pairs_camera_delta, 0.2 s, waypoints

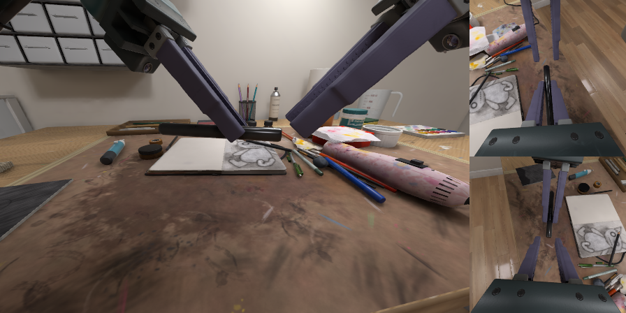R 64 -37 146, -63 65 43, 19 -40 90, 30. L -2 -33 164, 63 75 20, -19 40 -90, 13. Head 35 24. Camera 159, 0 -91 -41

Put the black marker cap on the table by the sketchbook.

R: position x=-15 y=+4 z=+6 rotation rx=+0.0 ry=+0.3 rz=+0.0 | L: position x=+0 y=+0 z=+0 grip=-13 | head pan=+0.0 tilt=+0.1
